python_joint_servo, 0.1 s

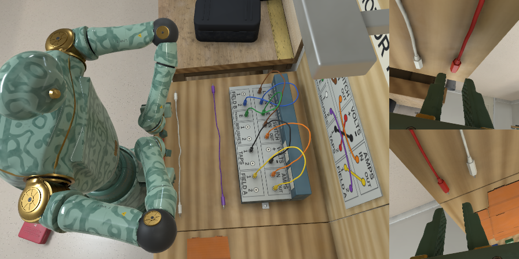R joints 114 21 -123 131 127 -113 62, 331 -202 99, 2 -55 -83, 99 -13 11, 23. L joints 104 8 -128 120 131 -120 62, 318 188 48, 1 70 -71, -100 0 0, 23. Torso joints 284. Base. Camera 513 -391 1109, -5 39 -92, 100 -6 -8
right.servo_j([1.985, 0.371, -2.155, 2.278, 2.224, -1.974, 1.083])
right.gripper.move(0.023)
left.servo_j([1.808, 0.144, -2.240, 2.092, 2.291, -2.097, 1.081])
left.gripper.move(0.023)
torso.move(0.284)
base.move(0.000, 0.000, 0.000)

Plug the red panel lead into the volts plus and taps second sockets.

right.servo_j([1.929, 0.301, -2.229, 2.238, 2.236, -2.007, 1.052])
left.servo_j([1.807, 0.145, -2.240, 2.093, 2.288, -2.095, 1.082])
